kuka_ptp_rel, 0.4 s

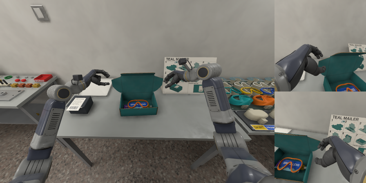R joints 38 63 -35 88 53 -83 39, 616 -206 199, 16 54 -83, 98 -18 7, 36, tips 14 21 125, 24 72 125, 6 72 125, -10 40 66, -21 39 60. L joints 45 50 -42 97 62 -51 30, 618 155 235, 40 -74 -54, -88 -14 -46, 36, tips 15 -21 125, 24 -72 125, 7 -73 125, -10 -40 66, -21 -39 60. Torso joints 415. Base. Head -2 38. Camera 119 -3 539, 78 -3 -62, -4 -100 0

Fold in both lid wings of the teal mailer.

R: PTP_REL {A1 -1.54, A2 2.95, A3 3.13, A4 -9.66, A5 4.35, A6 3.73, A7 -0.28}
R: GRIP(36.0)
L: PTP_REL {A1 -4.94, A2 10.60, A3 0.96, A4 -10.80, A5 -0.74, A6 -10.46, A7 11.56}
L: GRIP(36.0)
